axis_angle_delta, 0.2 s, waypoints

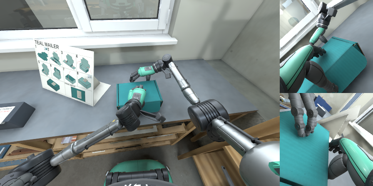R 595 -30 827, 1 35 -94, -6 94 34, 81, tips 15 -2 125, 21 94 125, 4 94 125, -12 95 122, -28 94 107. L 446 -37 849, 39 -9 -92, -89 23 -40, 96, tips 15 14 122, 21 -106 124, 4 -106 126, -13 -107 121, -28 -103 103. Base. Head -4 40. Camera 153 -6 1256, 64 -5 -76, -6 -100 1

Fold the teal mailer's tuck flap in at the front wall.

right position: 0.0 0.1 -0.1; rotation: -0.17 -0.24 -0.96 0.6; gripper: 7.3; thumb: 0.0 0.8 0.1; index: 0.0 -0.4 0.0; middle: 0.0 -0.2 0.0; ring: 0.0 0.0 0.0; little: 0.0 0.1 0.0
left position: 0.4 0.1 -0.2; rotation: -0.03 -1.00 0.01 1.0; gripper: 9.0; thumb: -0.3 -0.7 0.1; index: 0.0 0.0 -0.1; middle: 0.0 0.0 0.0; ring: 0.0 0.0 0.0; little: 0.0 -0.1 -0.1
base: 0.0 0.0 0.0
